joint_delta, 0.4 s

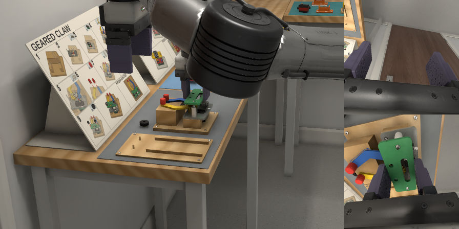R joints 107 31 -123 106 -82 64 159, 496 -144 87, -1 -1 -100, -100 0 1, 42. L joints 109 53 -88 102 105 -104 51, 499 292 315, 0 0 -100, 0 100 0, 94. Torso joints 316. Camera 148 1203 605, 27 -88 -38, -96 -28 -4

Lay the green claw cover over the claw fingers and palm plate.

R493496492497492489502492 L499500500501499501500500 T501
